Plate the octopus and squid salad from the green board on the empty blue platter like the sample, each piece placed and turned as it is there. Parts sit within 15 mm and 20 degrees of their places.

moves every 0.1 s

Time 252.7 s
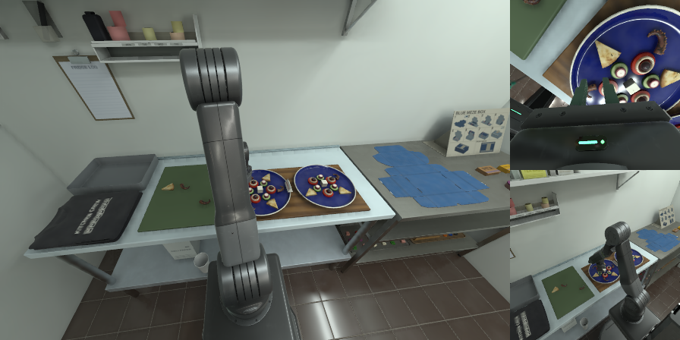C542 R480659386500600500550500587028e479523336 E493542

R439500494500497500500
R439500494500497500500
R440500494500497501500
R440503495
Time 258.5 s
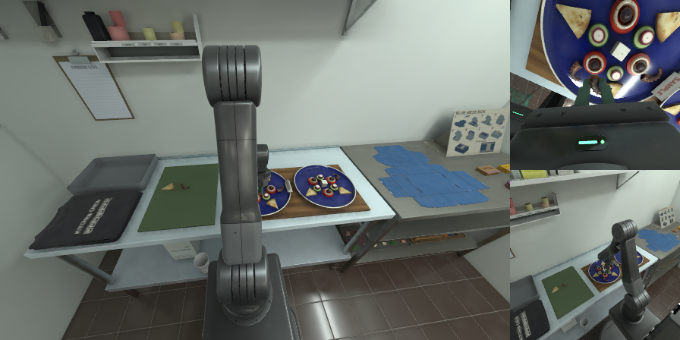C542 R505659383499600500574500567018e489522336 E493542

R561500501500509499500
R561500501500510499500
R561500501500510499500
R561500501500510499500
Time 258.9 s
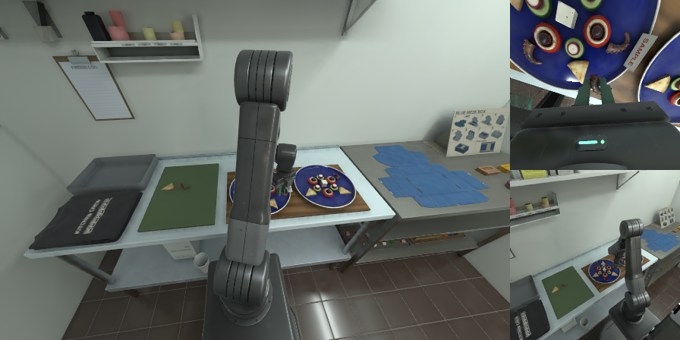C542 R532659384500600500583500556018e503524338 E493542

R561500501500510499500
R561500501500510499500
R561501501500510500500
R561503501500509500500
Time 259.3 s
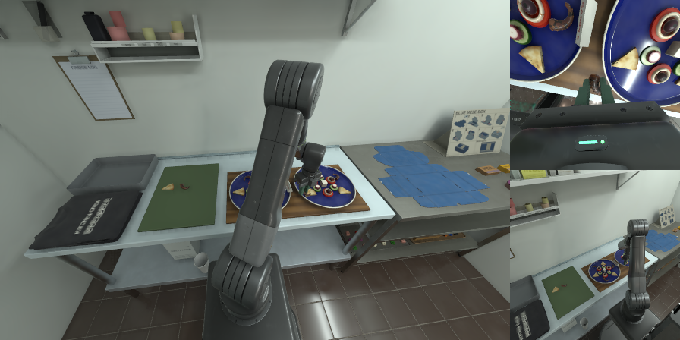C542 R559659384499600500591501542018e518528341 E493542

R561504500500509499500
R559505500500508499500
R552505500500506499500
R543505500
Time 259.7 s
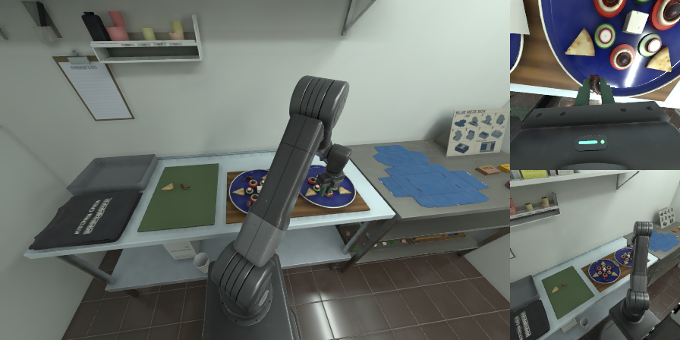C542 R584662385499600500595501532018e532536344 E493542

R532504500501501499500
R521502500
R510500500
hold
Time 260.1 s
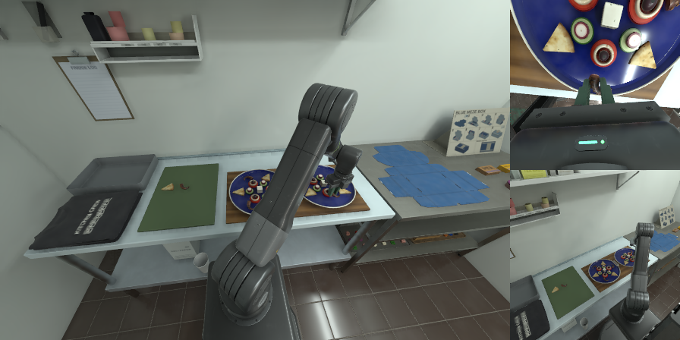C542 R592663385500600500595500532018e538540344 E493542

hold
hold
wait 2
R497499498
hold
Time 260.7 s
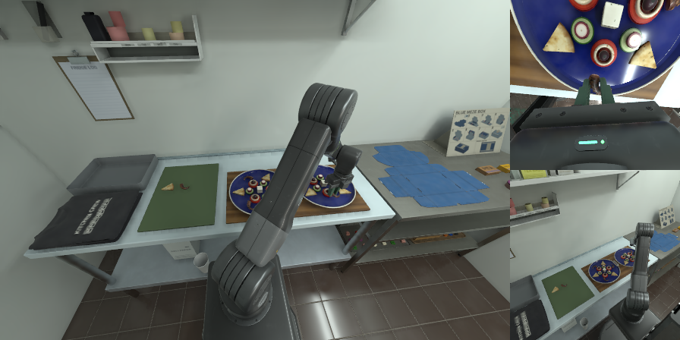C542 R592663385500600500595500532018e538540344 E493542

hold
hold
R499512499
R499523499500501500500
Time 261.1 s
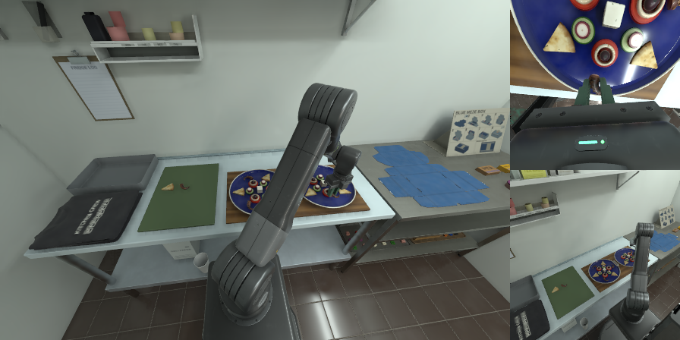C542 R592665385500600500595500532018e539541345 E493542

R499524499
R499517499
R499512498
R499507499500500500507
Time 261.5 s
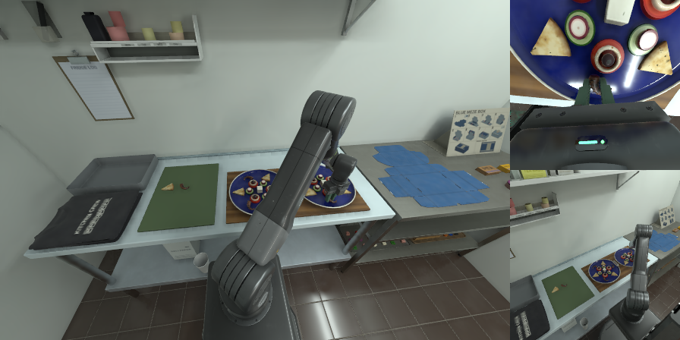C542 R592674385500600500595500531018e542546349 E493542

R499503499
hold
hold
hold
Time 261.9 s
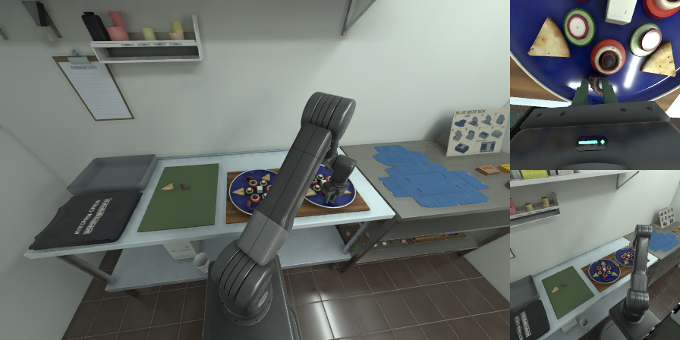C542 R591675385500600500595500531025e542546349 E493542

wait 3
R499493499
R499486500
R496476500
R490469500500500499533
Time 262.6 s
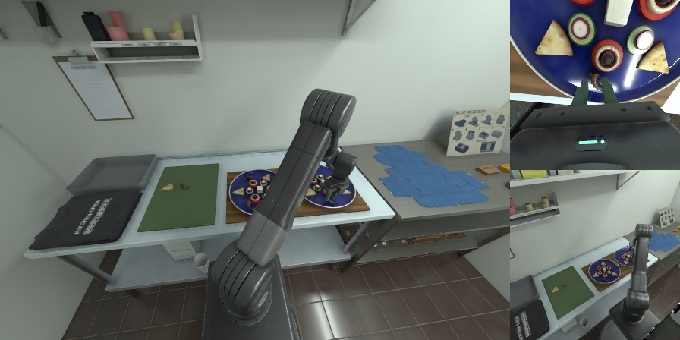C542 R591669385500600500595500531025e540543347 E493542

R473470502500498499500
R456477505500495500500
R445487506500493500500
R440495506500491500500
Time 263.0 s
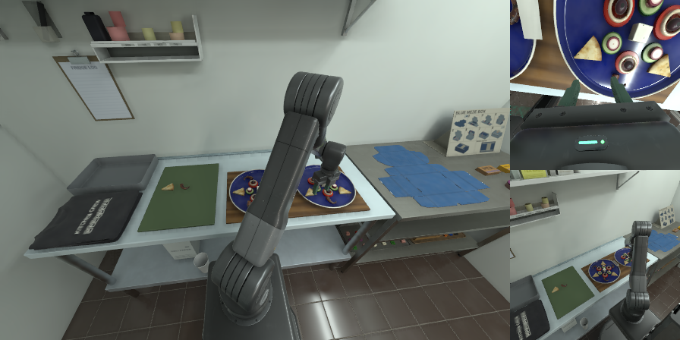C542 R574659387501600500593499537058e527533343 E493542

R438499506500489501500
R438500507500488501500
R438500507500488500500
R438499506500489500500
